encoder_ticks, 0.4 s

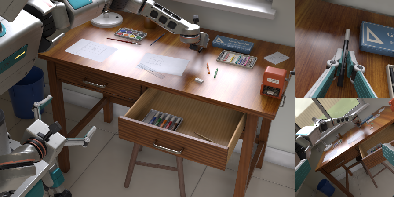R joints 48 28 -6 122 -95 89 -38, 499 -97 1007, -4 100 -7, 91 1 -41, 144. L joints 122 69 -133 65 -153 80 84, 570 914 771, 0 81 -59, 100 0 0, 10. Torso joints 145. Camera 1147 -1016 1823, -33 75 -57, 91 42 2
2590,2371,1977,3435,968,3066,1617,144,3439,2830,533,2785,305,2953,3006,10,145

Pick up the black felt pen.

2590,2371,1977,3436,968,3066,1617,144,3450,2834,532,2790,300,2962,2996,0,145
